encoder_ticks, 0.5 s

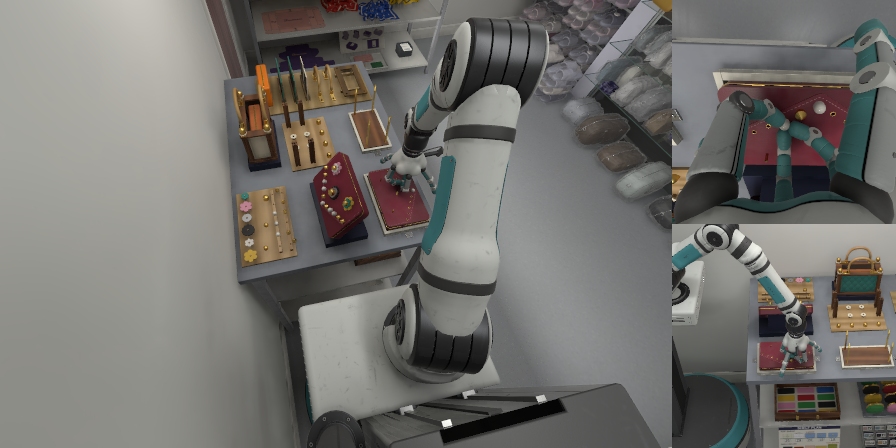R joints 19 41 105 0 35 -147, 556 -167 43, 0 0 -100, -63 78 0, 9, tips 0 -12 132, 101 -33 138, 8 11 133, -7 11 132, -102 -33 138. Torso joints 755. Base. Head -12 60. Camera 8 172 825, 49 -10 -87, -21 -98 0
2260,2509,3238,2045,2444,372,9,0,-12,132,101,-33,138,8,11,133,-7,11,132,-102,-33,138,755,0,0,2048,1913,2731

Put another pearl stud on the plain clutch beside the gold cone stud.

2260,2513,3235,2045,2444,372,8,0,-12,132,102,-33,138,7,10,131,-7,11,132,-101,-33,138,755,0,0,2048,1913,2731
